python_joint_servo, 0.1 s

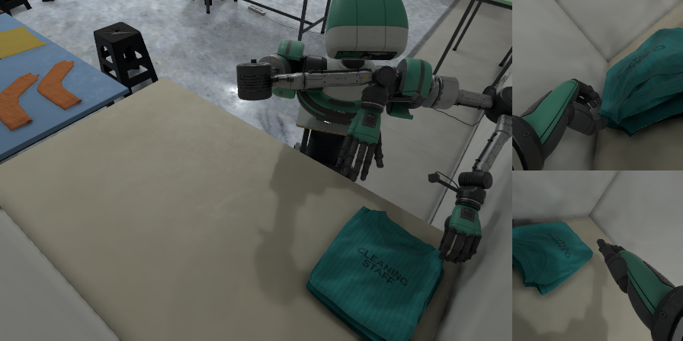R joints 125 14 -80 115 71 -108 101, 434 55 233, 15 -2 -99, 98 -12 15, 28, tips 56 104 74, 26 141 100, 5 153 102, -18 145 97, -39 121 88. L joints 93 95 -91 123 37 -18 47, 557 332 71, 49 -8 -87, -83 26 -49, 30, tips 15 -24 125, 21 -69 125, 4 -69 125, -13 -70 122, -27 -72 109. Torso joints 154. Base. Camera 1077 -118 852, -65 -11 -75, -22 97 5
right.servo_j([2.189, 0.252, -1.395, 2.000, 1.232, -1.884, 1.762])
right.gripper.move(0.028)
right.move_thumb(0.056, 0.104, 0.074)
right.move_index(0.026, 0.141, 0.100)
right.move_middle(0.005, 0.153, 0.102)
right.move_ring(-0.018, 0.145, 0.097)
right.move_little(-0.039, 0.121, 0.088)
left.servo_j([1.615, 1.664, -1.596, 2.144, 0.646, -0.314, 0.827])
left.gripper.move(0.030)
left.move_thumb(0.015, -0.024, 0.125)
left.move_index(0.021, -0.069, 0.125)
left.move_middle(0.004, -0.069, 0.125)
left.move_ring(-0.013, -0.070, 0.122)
left.move_little(-0.027, -0.072, 0.109)
torso.move(0.154)
base.move(0.000, 0.000, 0.000)

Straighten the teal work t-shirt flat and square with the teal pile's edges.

right.gripper.move(0.029)
right.move_thumb(0.055, 0.104, 0.074)
right.move_index(0.026, 0.144, 0.096)
right.move_middle(0.005, 0.154, 0.101)
right.move_ring(-0.017, 0.145, 0.098)
right.move_little(-0.040, 0.123, 0.085)
left.servo_j([1.589, 1.720, -1.572, 2.176, 0.740, -0.292, 0.738])
left.gripper.move(0.031)
left.move_thumb(0.015, -0.023, 0.124)
left.move_index(0.021, -0.070, 0.125)
